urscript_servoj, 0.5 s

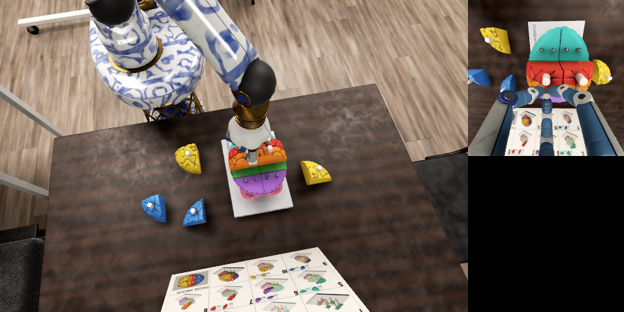R joints -16 30 18 105 -15 47 -11, 456 224 958, 2 -3 -100, 59 80 -1, 13, tips 0 -12 146, 12 7 146, -14 10 146. Torso joints 573. Base. Camera 709 138 1566, -38 8 -92, 27 96 -3
servoj([-0.2854, 0.5301, 0.3179, 1.8330, -0.2692, 0.8150, -0.1854])
rq_move(232)
set_thumb([0.000, -0.012, 0.146])
set_index([0.012, 0.007, 0.146])
set_middle([-0.014, 0.010, 0.146])
set_torso([0.573])
set_base([0.000, 0.000, 0.0000])

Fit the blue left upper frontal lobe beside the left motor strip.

servoj([-0.1926, 0.4162, 0.3613, 1.8233, -0.2256, 0.9337, -0.3632])
rq_move(211)
set_thumb([0.000, -0.020, 0.146])
set_index([0.017, 0.010, 0.146])
set_middle([-0.018, 0.010, 0.146])
